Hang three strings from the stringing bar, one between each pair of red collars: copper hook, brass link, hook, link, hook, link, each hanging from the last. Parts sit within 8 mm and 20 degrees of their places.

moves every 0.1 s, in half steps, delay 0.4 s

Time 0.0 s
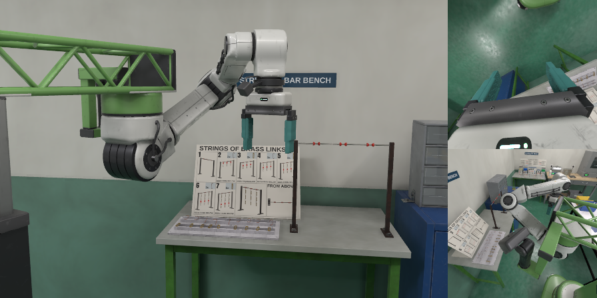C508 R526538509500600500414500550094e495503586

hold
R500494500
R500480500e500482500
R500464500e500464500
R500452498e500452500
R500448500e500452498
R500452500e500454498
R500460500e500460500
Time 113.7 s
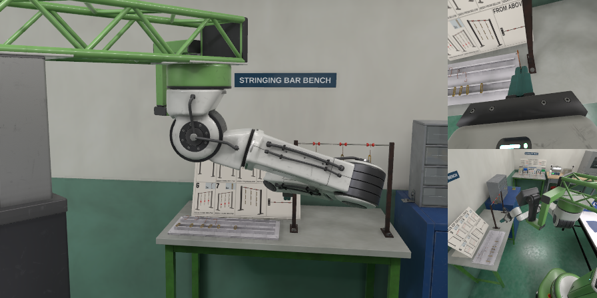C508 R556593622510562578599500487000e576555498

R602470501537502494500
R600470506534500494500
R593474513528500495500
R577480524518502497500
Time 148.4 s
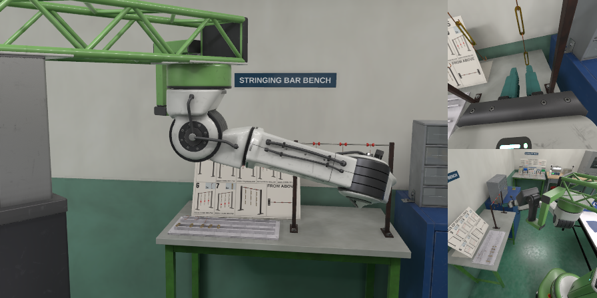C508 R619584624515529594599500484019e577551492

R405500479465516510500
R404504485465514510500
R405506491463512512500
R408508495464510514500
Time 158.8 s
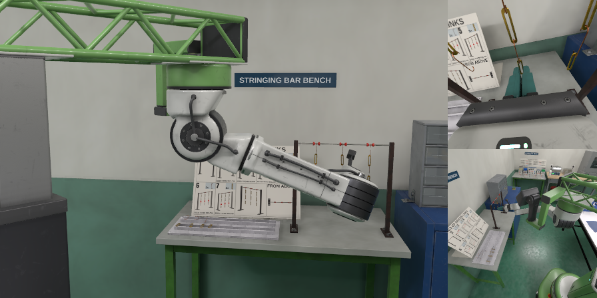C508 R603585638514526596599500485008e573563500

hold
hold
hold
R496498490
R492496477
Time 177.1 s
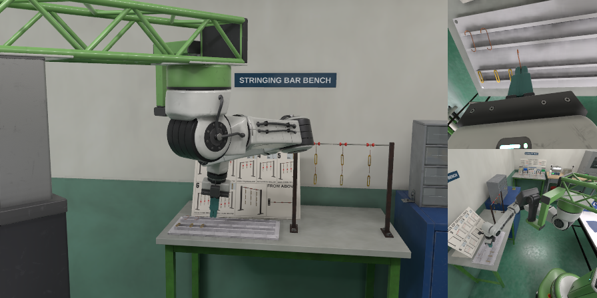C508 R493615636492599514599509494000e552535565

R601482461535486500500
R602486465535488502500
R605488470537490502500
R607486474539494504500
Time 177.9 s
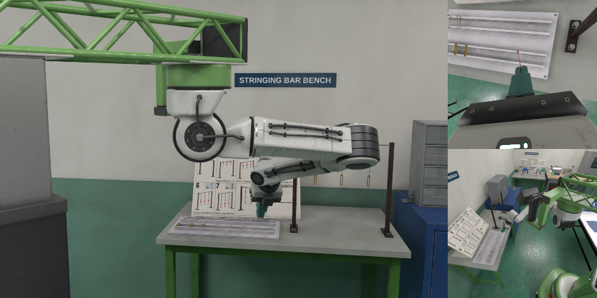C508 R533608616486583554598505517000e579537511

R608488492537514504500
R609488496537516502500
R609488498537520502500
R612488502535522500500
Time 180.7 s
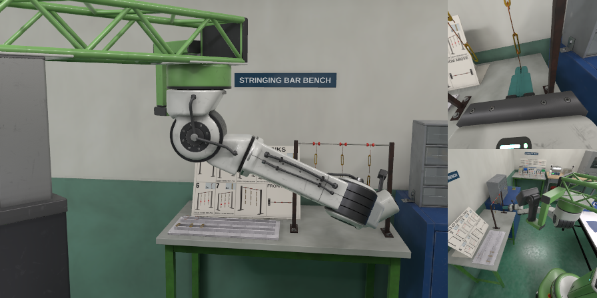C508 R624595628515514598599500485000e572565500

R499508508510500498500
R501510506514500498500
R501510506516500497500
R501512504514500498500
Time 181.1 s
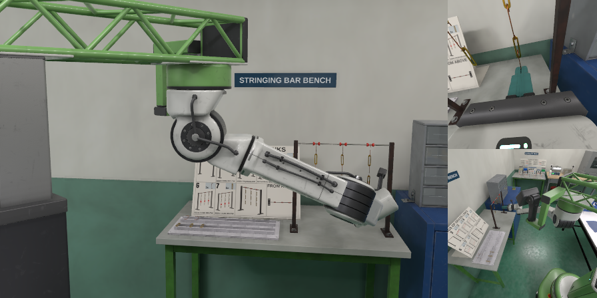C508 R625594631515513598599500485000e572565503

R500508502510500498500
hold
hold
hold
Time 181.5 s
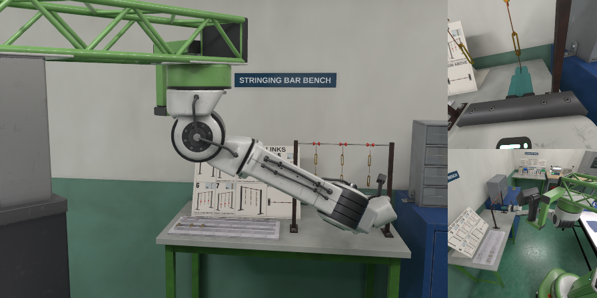C508 R625596633515504599599500485000e569571507

R500500500498500500510
hold
hold
hold
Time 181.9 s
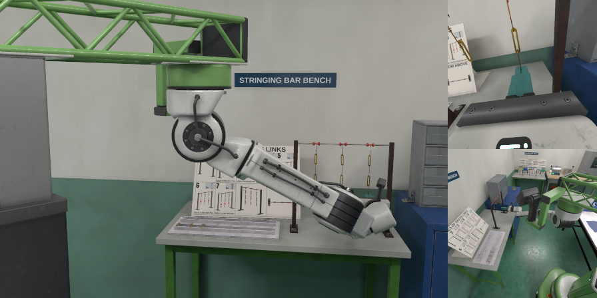C508 R625597633515499599599500485000e567573509

hold
hold
R496498490
R490500477
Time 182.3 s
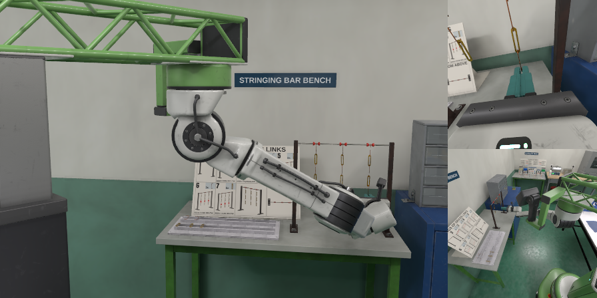C508 R625598633515500599599500485009e568572509

R478502463
R459502458
R437502460494498499500
R413504466486496498500
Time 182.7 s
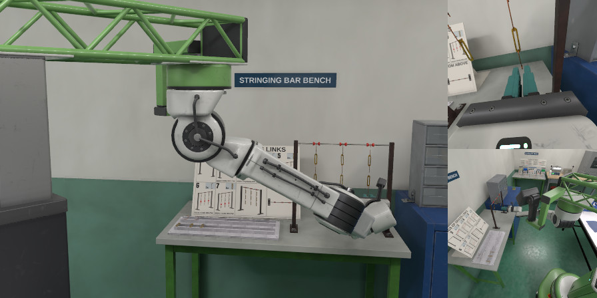C508 R625597632515500599599500485011e568573508

R396504475478494500490
R390504484473492498500
R385508491469492499500
R384508497465492498500e516468475
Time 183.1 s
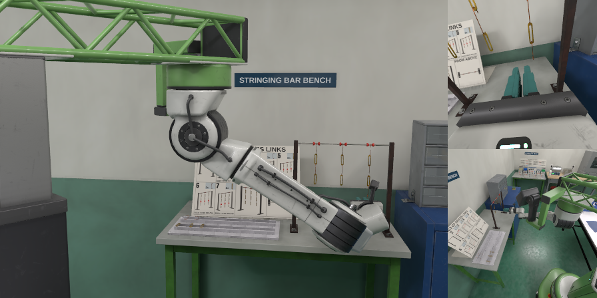C508 R614598624514503599599499486011e565578495

R383508501463490498500
R387508505461490498500
R390508506461490496500
R394508507461492496500
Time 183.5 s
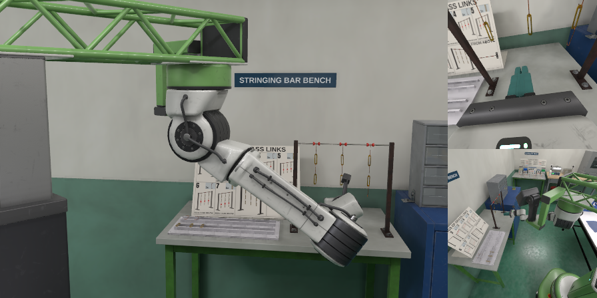C508 R591600620510523597599496491000e561581483

R398508509461492498500e542426568
R401506512459490499500e537422587
R401506512459490497500e529420601
R401506514461492496500e518422610
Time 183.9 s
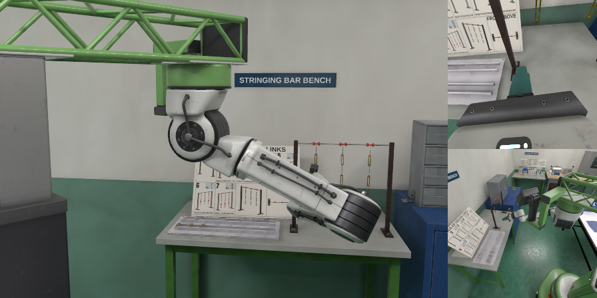C508 R567601621505548587600492499000e569569484

R401508516461492498500e506426621
R402508518461492498500
R400508519461490496500
R400508521461492496500
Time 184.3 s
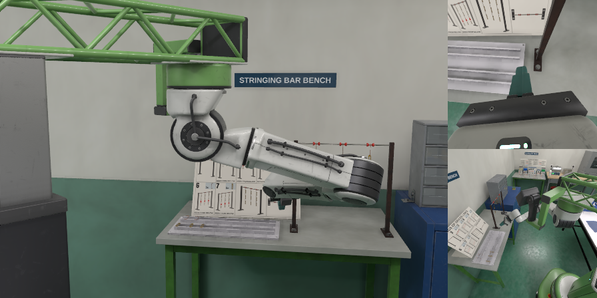C508 R546603624501571570599491507000e576554501

R399508525461492498500
R397512529461492498500
R396512533463492498500
R397514537465492498500
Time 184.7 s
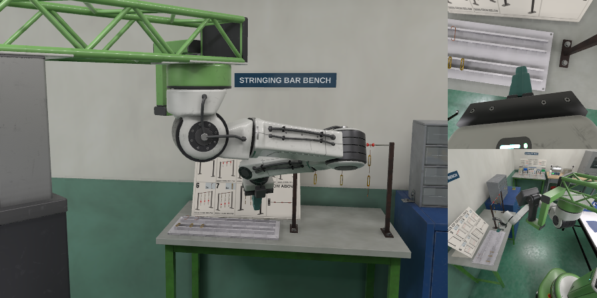C508 R526605628499588548598492516000e575539527

R398516543469492497500
R403520549471494499500
R407522552477496498500e388512585
R416524555484496499500e388516573
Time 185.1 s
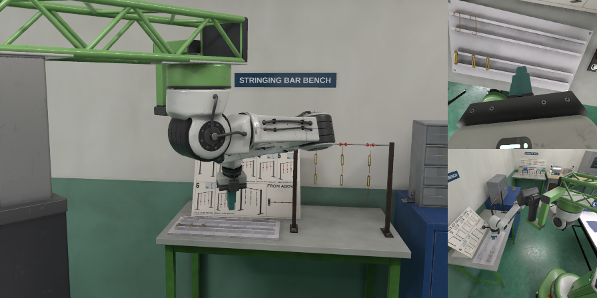C508 R504608635499598522597496523000e562532555

R428524553490498500500e398520557
R445526548
R462524539500500500500
R477524530
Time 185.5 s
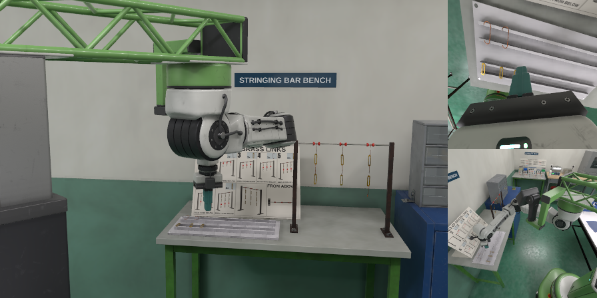C508 R484612645500600503596500527000e539533576

R489518518
hold
R500502502
hold
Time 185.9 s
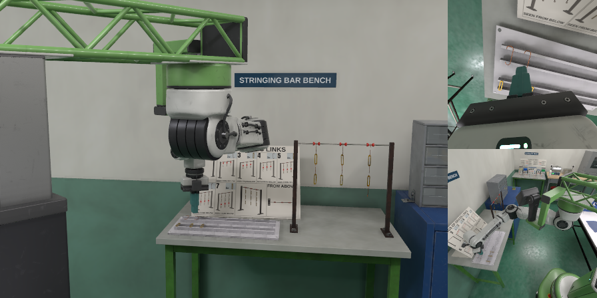C508 R473617655499600499596501528000e521538585

hold
R501506504
R501514508502498498500
R499516506
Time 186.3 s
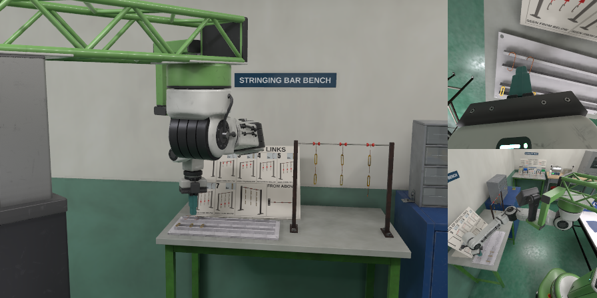C508 R472619656499600499596501528000e518540586

R499514504
R498512502
R500508500
R500504498
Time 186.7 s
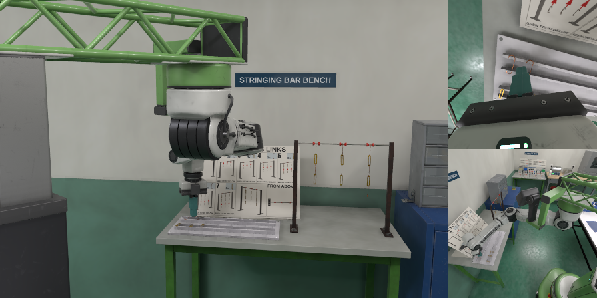C508 R472621657500600500596500529000e517541587

R501502494
R499502482
R497500470e523492494
R496496476
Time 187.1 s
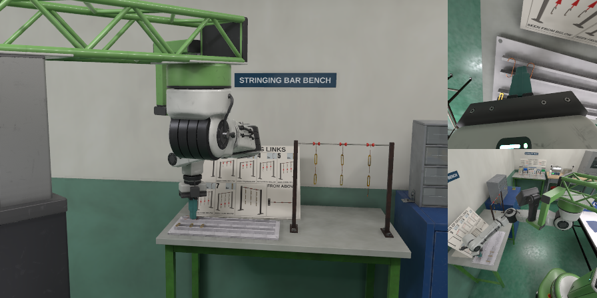C508 R472624658500600500596500529000e515542587

R500492488
R500486498
R500482498500502500510
R503488493502516500500
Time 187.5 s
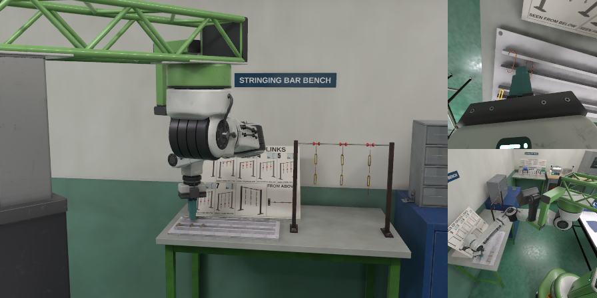C508 R472623654500600500596500529000e518542586

R510494488506528501500
R514498488506534501500
R514500488506536501500e527498490
R514502486506538501500e528496487
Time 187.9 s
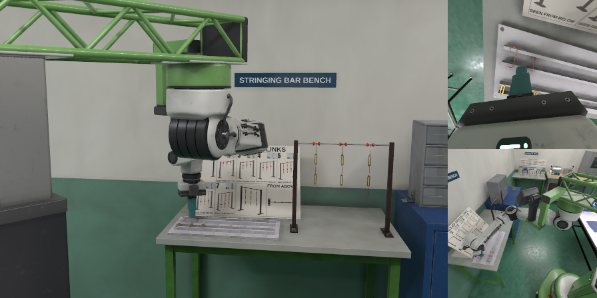C508 R471621653500600500596499527000e520540586

R514500486508534501500e528500487
R509498492504522501500e515500493
hold
hold
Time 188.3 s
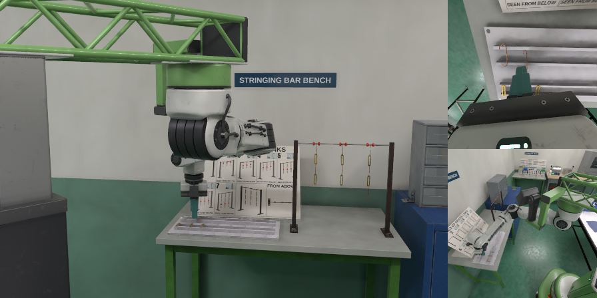C508 R474621650501600505600499502001e526540583

hold
hold
hold
R500502498500498502500
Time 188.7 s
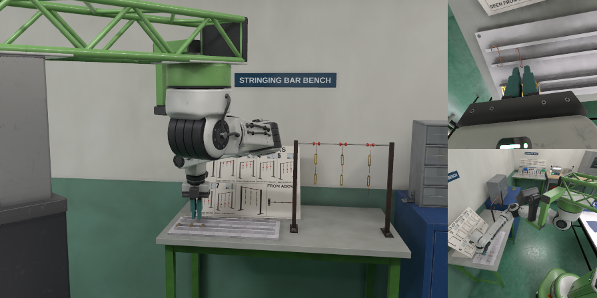C508 R476621649501600507599500488010e529539581

R501506496501498506500
R501508496501498508500
R502506498499498508500
R500506500499498506500
R500506500499500506500
R498506500501500506500
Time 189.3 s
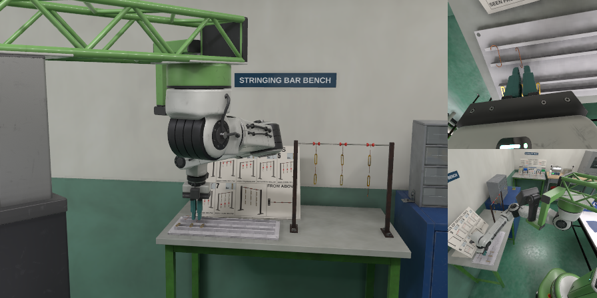C508 R476622649498600508599503489010e530540581

R500506500501500506500
R500508500
R500508500
R498508500
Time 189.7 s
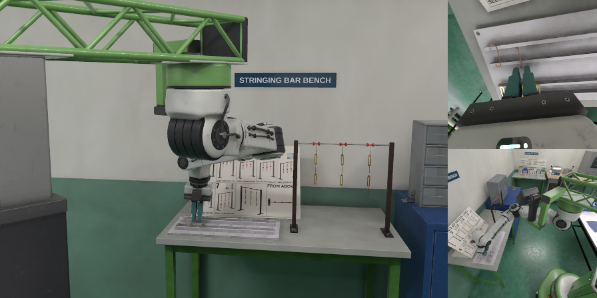C508 R476623648493600507599508490010e532542580

R500506500
R500504500
hold
hold
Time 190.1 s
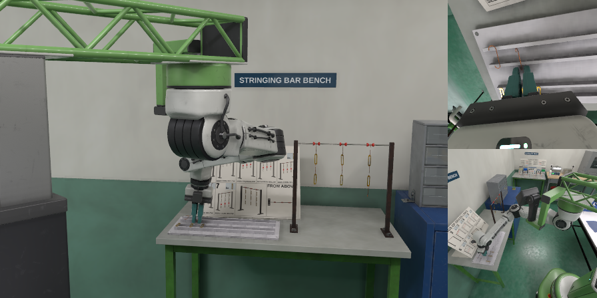C508 R476625649491599508599510490010e533544579

R500498498500498500490
hold
R500498500500500500500
hold
R500498500
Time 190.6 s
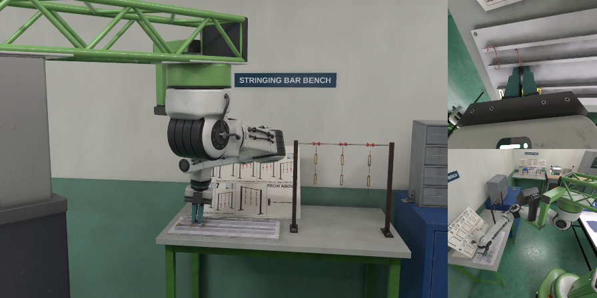C508 R476626649491599508599510490010e532544579

R502488498
R505474495
R513458490
R523450480502498500500e534466486
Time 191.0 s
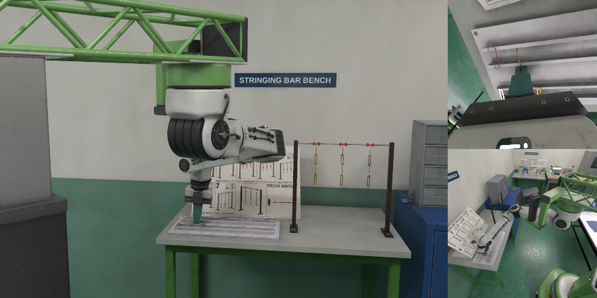C508 R476625649491599507599510491001e532544579

R538444471508494499500
R553442463516490497500
R568446458522488496500
R580450456526486498500e590470420
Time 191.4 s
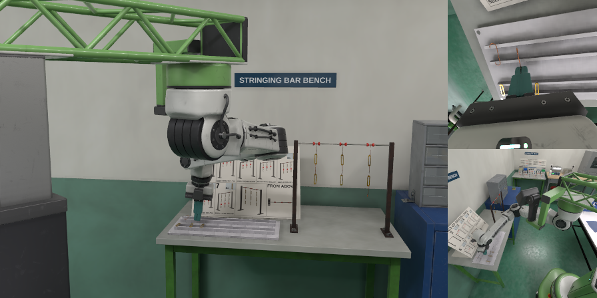C508 R477621647491599508599510491000e535542578

R587458459528484499500
R591464463532482499500
R592472467533484501500
R590476471535486502500
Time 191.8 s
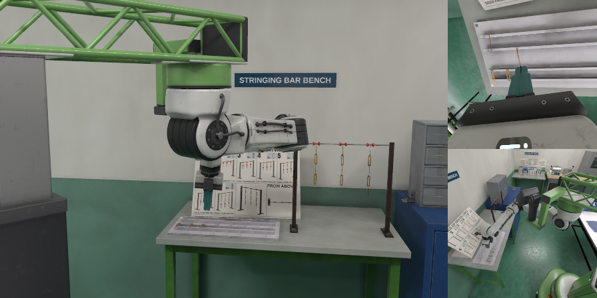C508 R488609640492598518600508498000e550534568

R591482477535488502500
R592484479537492502500
R592486483537496504500
R592488483537500506500
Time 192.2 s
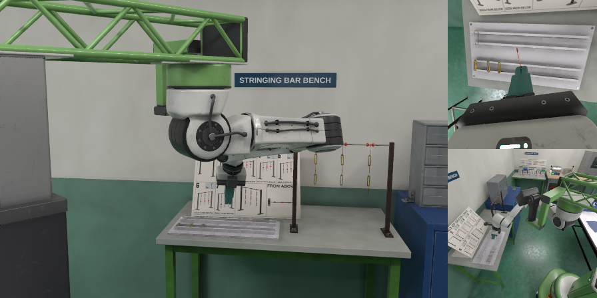C508 R506601632490592538599506512000e568532546

R593490485537504506500
R593492485537506504500
R591494487537510502500
R591494489535514502500
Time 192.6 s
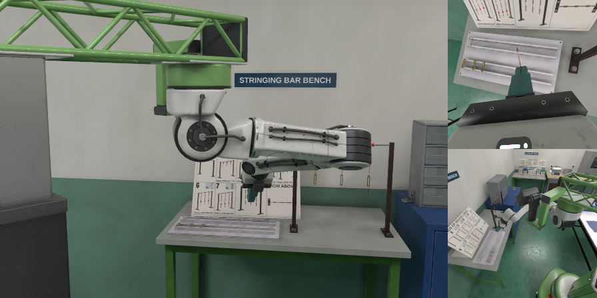C508 R526597627485578560598504519000e577540519

R592496491535516502500
R594498493535518502500
R596500492533520501500
R598502494530520499500
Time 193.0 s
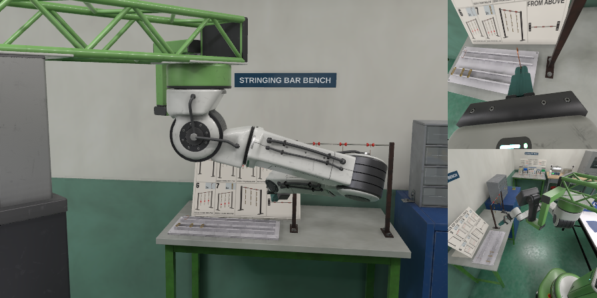C508 R545595624486559580599502516000e576553496

R603504497530522499500
R608506500530522497500
R604510505524518498500
R595512511518514497500
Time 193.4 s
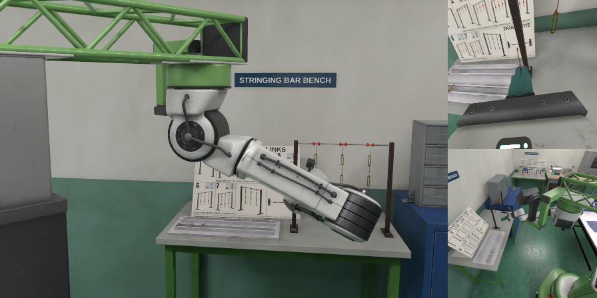C508 R565595622497538593600500504000e568570483

R576510520510508498500
R557508527
R537504530
R521502527
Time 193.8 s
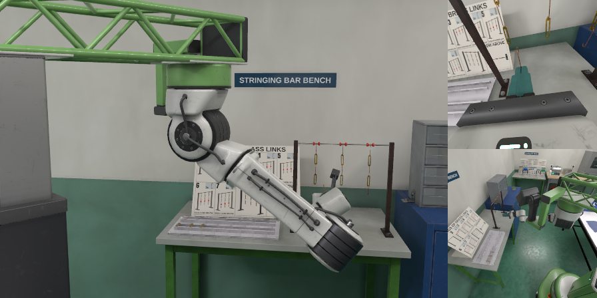C508 R587596622511518598599500489000e559584483

R509500517
hold
hold
hold
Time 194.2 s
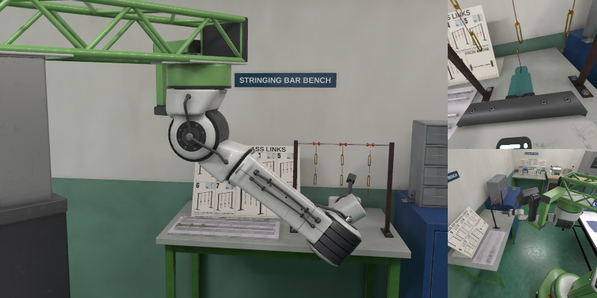C508 R600598627514514598599499486000e561583491

hold
R499488506502502500500
R500478512504502501500
R501482516
R504490513
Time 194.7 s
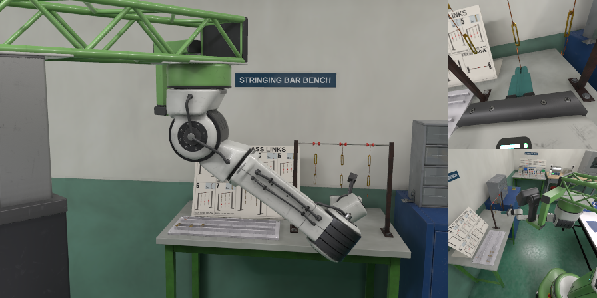C508 R601598629514514598599499486000e561583493

R502496514
R502498512
R502500512502500500500
R504502510506500499500
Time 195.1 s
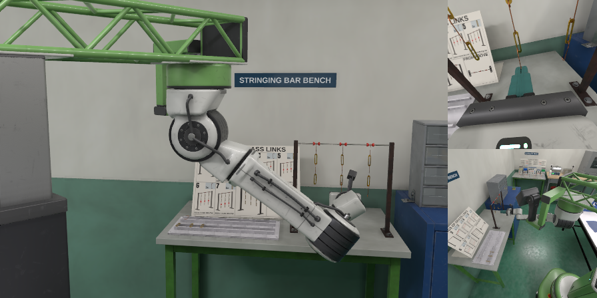C508 R601595632515512598599500485000e561583495

R500506510512500498500
R499510508514500498500
R499514506516500497500
R501512504514500498500
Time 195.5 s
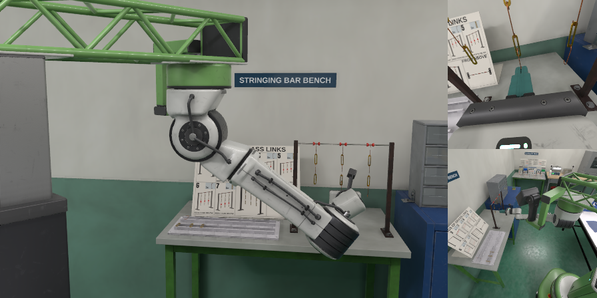C508 R602595634515512598599500485000e561583498

R500508502510500498500
hold
hold
hold
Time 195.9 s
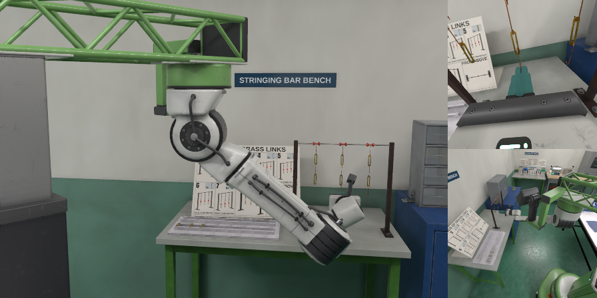C508 R602597636515503599599500485000e557588502

R500500500500500500510
hold
hold
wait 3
R496498490
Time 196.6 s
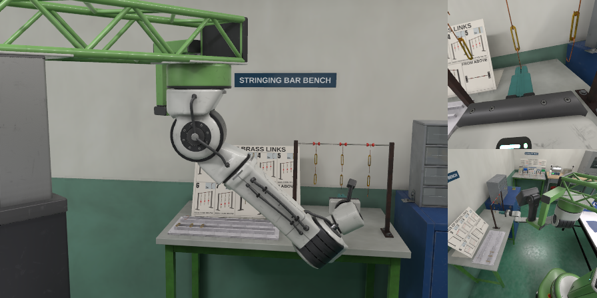C508 R602598636515498599599500485000e555590503

R490500477
R480500465498500500500
R463502460496500501500
R445502460490498500500
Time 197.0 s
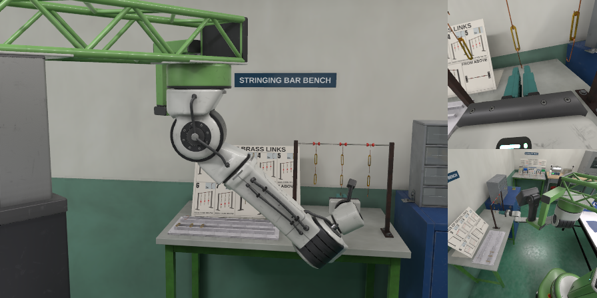C508 R602598636515498599599500485011e555590503

R426504468478496500500
R419502475467494499490
R418504483464494500500
R425506490462492500500
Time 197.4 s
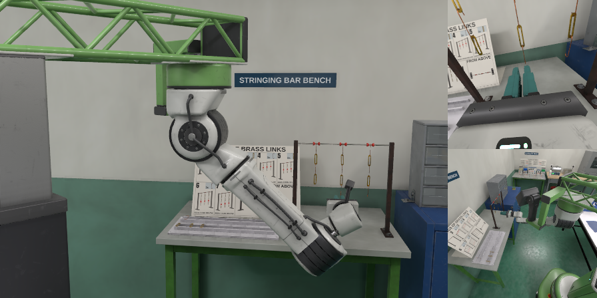C508 R598598630515500599599500485011e553593496

R428506494461492498500
R433504497461492498500
R435504499461492498500
R439504500461494498500
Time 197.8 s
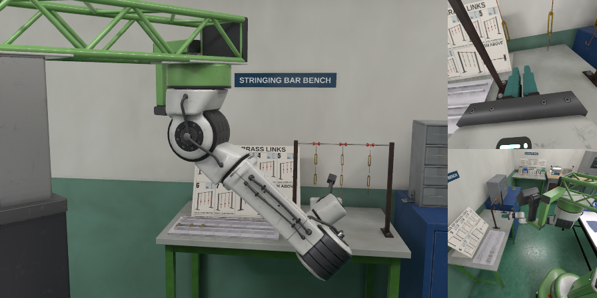C508 R582599624512519597599497488011e555588485

R439504500462494500500
R441502502462494500500
R441502502461492498500
R442504504461492498500
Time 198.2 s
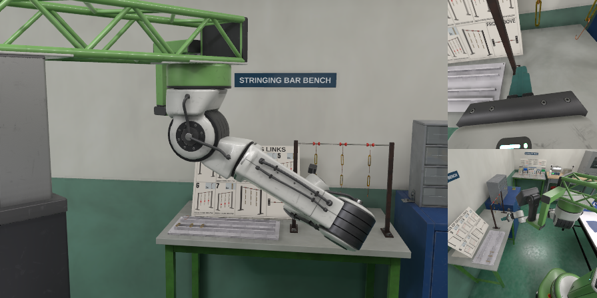C508 R568600624507545589600494495000e568571487

R442504504462494500500
R442502506462494500500
R440502506462494500500
R440504508461494498500
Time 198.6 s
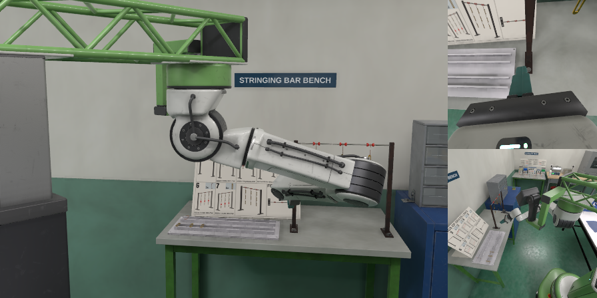C508 R555601624504568573600493501000e577551500

R439504508461494498500
R437504508463492498500
R433504509464492500500
R427504510462494500500
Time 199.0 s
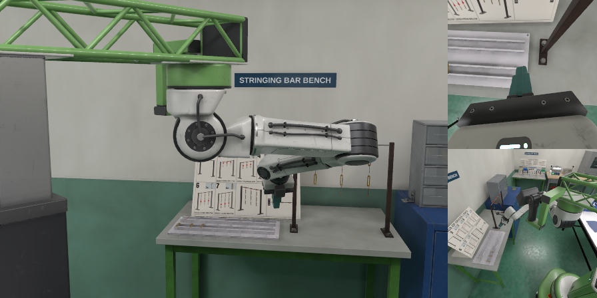C508 R543602625501585552600494507000e578532519

R419504513461494498500
R412506517465494500500
R402508522473496498500
R397512525482498499500
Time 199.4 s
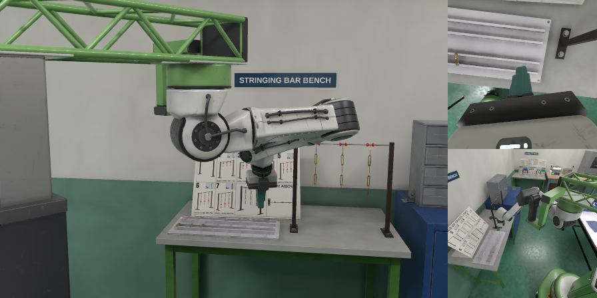C508 R530604627500596527599496514000e571521540

R395512530e431516570
R398514533e433514560
R399516539e428516556
R402520545e420524558
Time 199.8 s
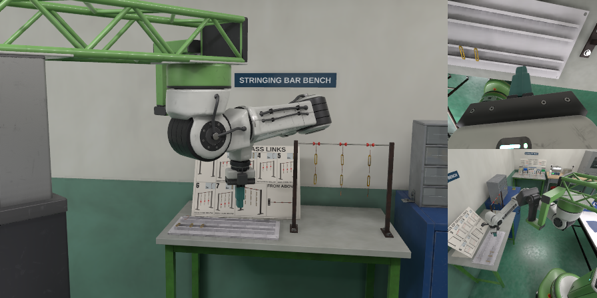C508 R511605631500600503598500518000e557521561

R405520550e414524555
R412520555e411528547
R420526556e410534541
R436524555e413530535
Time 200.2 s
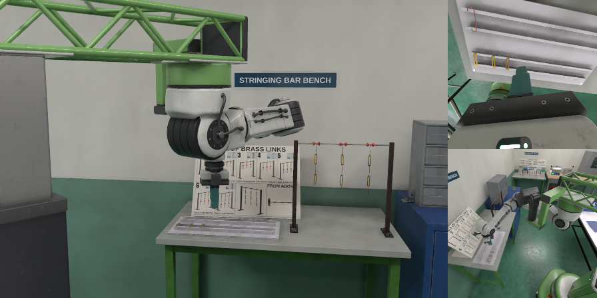C508 R489608638500600499598500519000e542524575

R449528547e423528525
R466524540
R480524528
R493518517
